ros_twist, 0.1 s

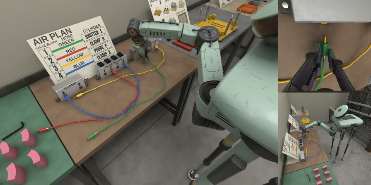R 757 -187 39, 1 -37 -93, 1 -93 37, 13. Base. Camera 167 397 608, 51 -44 -74, -68 -74 -2

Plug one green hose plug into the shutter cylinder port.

twist: {linear: {x: 0.047, y: 0.003, z: 0.005}, angular: {x: 0.00, y: 0.04, z: 0.04}}
gripper: {position: 0.000}
cmd_vel: {linear: {x: 0.000, y: 0.000}, angular: {z: 0.00}}
